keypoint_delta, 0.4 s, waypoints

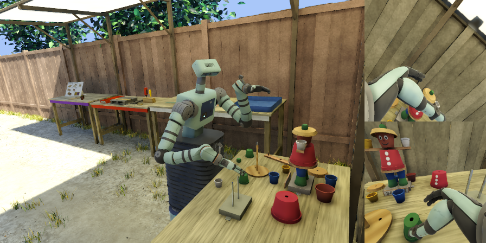R 255 643 1174, 67 67 32, 43 0 -90, 65, tips 13 1 105, 18 78 105, 3 78 105. L 434 258 1386, -10 8 -99, -99 -5 10, 81, tips 13 10 103, 18 -89 104, 3 -90 105. Base. Camera 728, -2 28 96, 100 8 0

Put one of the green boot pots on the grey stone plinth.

R530549515497500503501500495t500500500i500500500m500500500 L500500500500500500500500500
